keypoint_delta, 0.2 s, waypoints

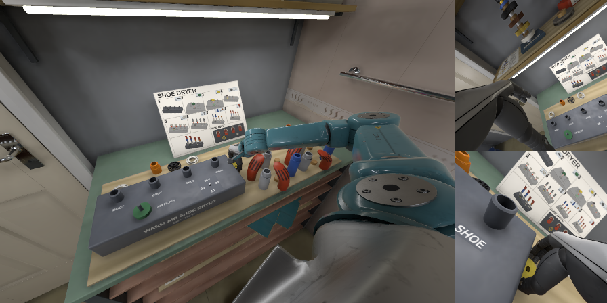R 34 469 465, 0 100 0, -37 0 93, 41, tips 15 17 125, 21 72 126, 4 73 125. L -156 -54 208, 0 100 0, 67 0 -74, 96, tips 15 12 123, 21 -106 124, 4 -106 125. Base. Camera 493, 0 64 77, 100 0 0

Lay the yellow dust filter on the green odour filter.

R500492500495500514506500486t501507499i500496500m500497500
